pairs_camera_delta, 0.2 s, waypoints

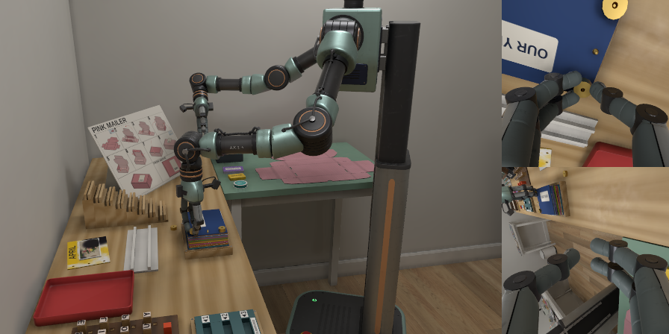R -178 -135 1760, 13 85 -52, -9 53 84, 10, tips 0 -14 146, 12 13 146, -12 13 146. L -157 168 1286, 0 94 34, 46 30 -84, 9, tips 0 13 145, 12 -12 146, -12 -13 146. Base. Camera 668, -1 -94 -33

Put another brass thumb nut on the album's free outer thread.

R: position x=-1 y=+0 z=+0 rotation rx=-0.1 ry=-0.2 rz=+0.2 grip=-1 thumb thumb_x=+0 thumb_y=+0 thumb_z=+0 index index_x=+0 index_y=-1 index_z=-1 middle middle_x=+0 middle_y=+0 middle_z=+0 | L: position x=-2 y=+1 z=-2 rotation rx=+0.2 ry=+50.9 rz=+18.2 grip=-9 thumb thumb_x=+0 thumb_y=-12 thumb_z=-6 index index_x=+0 index_y=+8 index_z=-3 middle middle_x=+0 middle_y=+10 middle_z=-4 | base forward=+0 left=+0 turn_left=+0.0
